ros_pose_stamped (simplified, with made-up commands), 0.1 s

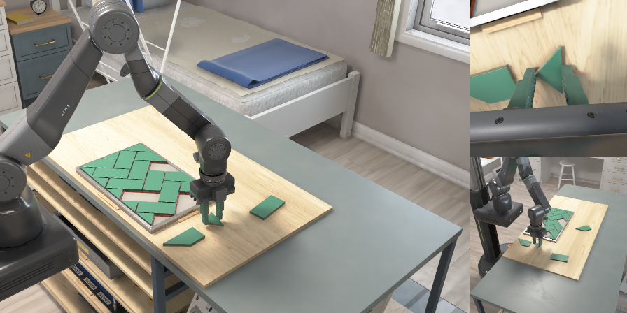R 488 -268 40, 0 0 -100, 99 -17 0, 33. Base. Camera -312 -1179 970, 59 62 -52, 73 -68 3
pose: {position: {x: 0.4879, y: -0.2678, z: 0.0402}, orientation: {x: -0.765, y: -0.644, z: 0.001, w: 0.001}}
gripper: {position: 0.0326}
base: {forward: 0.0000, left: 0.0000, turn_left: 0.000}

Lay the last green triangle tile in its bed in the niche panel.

pose: {position: {x: 0.4836, y: -0.2638, z: 0.0611}, orientation: {x: -0.783, y: -0.622, z: 0.001, w: 0.002}}
gripper: {position: 0.0273}
base: {forward: 0.0000, left: -0.0002, turn_left: 0.000}
